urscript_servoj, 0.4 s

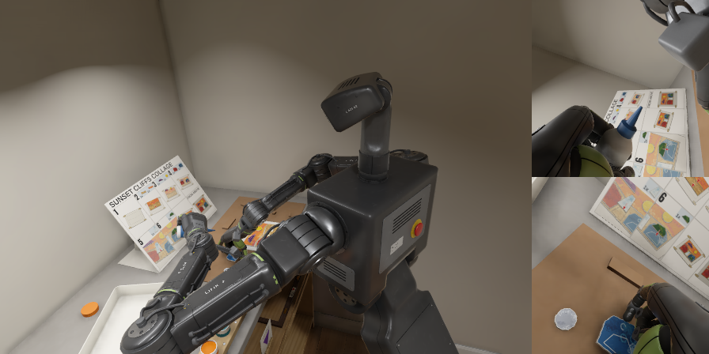R joints 77 2 -102 85 41 -63 77, 480 132 4, 0 1 -100, 92 39 0, 25, tips 16 19 107, 17 73 108, 6 44 69, -10 40 61, -21 39 56. L joints 28 80 -44 132 -5 -33 49, 491 268 176, 75 11 -66, -57 62 -54, 5, tips 15 -33 123, 21 -54 125, 4 -52 124, -13 -50 121, -27 -60 109. Torso joints 452. Base. Camera -343 599 769, 71 -56 -44, -65 -75 -9
servoj([1.3411, 0.0331, -1.7755, 1.4845, 0.7095, -1.0970, 1.3357]) # right
rq_move(189) # right
set_thumb([0.016, 0.019, 0.107]) # right
set_index([0.017, 0.073, 0.108]) # right
set_middle([0.006, 0.044, 0.069]) # right
set_ring([-0.010, 0.040, 0.061]) # right
set_little([-0.021, 0.039, 0.056]) # right
servoj([0.4894, 1.3879, -0.7746, 2.3112, -0.0814, -0.5760, 0.8613]) # left
rq_move(242) # left
set_thumb([0.015, -0.033, 0.123]) # left
set_index([0.021, -0.054, 0.125]) # left
set_middle([0.004, -0.052, 0.124]) # left
set_ring([-0.013, -0.050, 0.121]) # left
set_little([-0.027, -0.060, 0.109]) # left
set_torso([0.452])
set_base([0.000, 0.000, 0.0000])

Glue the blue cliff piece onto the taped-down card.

servoj([1.3543, 0.0447, -1.7651, 1.5039, 0.7218, -1.1087, 1.3299]) # right
rq_move(228) # right
set_thumb([0.016, 0.023, 0.106]) # right
set_index([0.017, 0.069, 0.106]) # right
set_middle([0.006, 0.044, 0.066]) # right
set_ring([-0.010, 0.041, 0.058]) # right
set_little([-0.021, 0.040, 0.053]) # right
servoj([0.4900, 1.3883, -0.7747, 2.3120, -0.0800, -0.5765, 0.8605]) # left
rq_move(255) # left
set_thumb([0.015, -0.040, 0.122]) # left
set_index([0.021, -0.051, 0.123]) # left
set_ring([-0.012, -0.049, 0.120]) # left
set_little([-0.026, -0.060, 0.108]) # left
set_base([0.000, 0.000, -0.0006])
